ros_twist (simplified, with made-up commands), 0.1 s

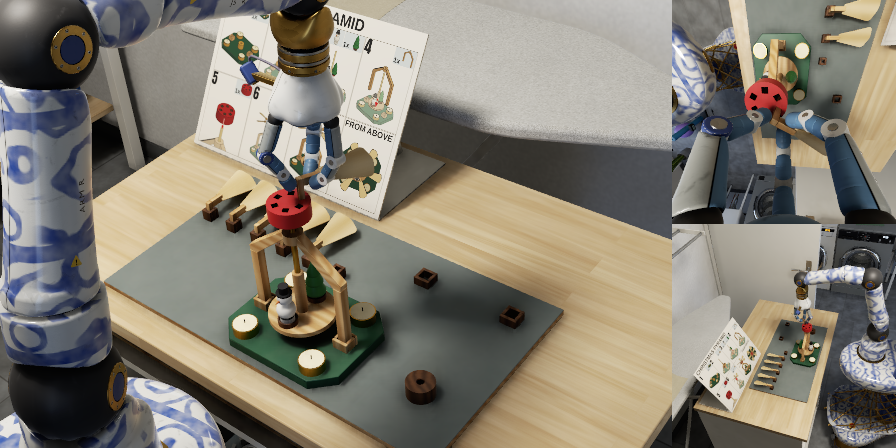R 454 -55 268, -8 2 -100, 75 -66 -7, 15, tips 0 -25 147, 11 5 145, -9 4 145. Base. Camera -375 -594 959, 67 41 -61, 47 -88 -8

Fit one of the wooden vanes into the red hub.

twist: {linear: {x: 0.000, y: -0.001, z: -0.032}, angular: {x: 0.00, y: 0.00, z: 0.00}}
gripper: {position: 0.000}
thumb: {thumb_x: 0.000, thumb_y: 0.000, thumb_z: 0.000}
index: {index_x: 0.000, index_y: 0.000, index_z: 0.000}
middle: {middle_x: 0.000, middle_y: 0.000, middle_z: 0.000}
cmd_vel: {linear: {x: 0.000, y: 0.000}, angular: {z: 0.00}}
